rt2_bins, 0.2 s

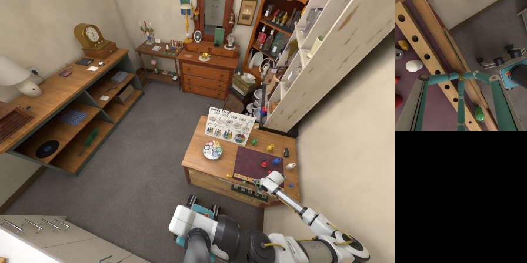R 415 -361 817, 1 -1 -100, -57 82 -1, 11, tips 0 -13 197, 10 5 197, -10 6 197. Base. Camera 41 16 1972, 51 21 -83, 37 -93 0

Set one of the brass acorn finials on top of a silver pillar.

0 128 128 130 128 128 128 255 128 131 127 125 126 127 132 126 126 128 128 128
